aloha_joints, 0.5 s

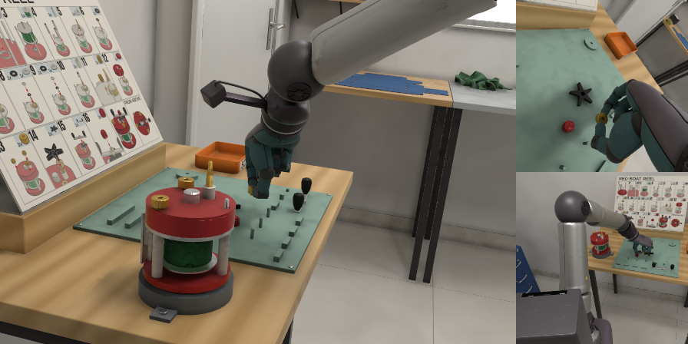R joints 11 28 -17 97 -36 42 83, 499 -294 37, 0 0 -100, 11 -99 0, 5, tips 17 32 106, 18 60 108, 6 45 63, -10 42 56, -22 42 51. Torso joints 520. Base. Camera 588 554 339, -10 -95 -29, -99 8 8
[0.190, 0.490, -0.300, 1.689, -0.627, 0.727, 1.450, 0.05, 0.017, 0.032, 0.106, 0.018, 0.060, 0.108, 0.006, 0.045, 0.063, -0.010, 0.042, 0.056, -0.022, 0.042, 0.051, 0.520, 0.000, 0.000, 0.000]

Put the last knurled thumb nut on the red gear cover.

[-0.079, 0.443, -0.287, 1.509, -0.556, 1.250, 1.754, 0.00, 0.017, 0.035, 0.104, 0.019, 0.054, 0.106, 0.006, 0.045, 0.063, -0.010, 0.042, 0.056, -0.021, 0.041, 0.052, 0.520, 0.000, 0.000, 0.000]
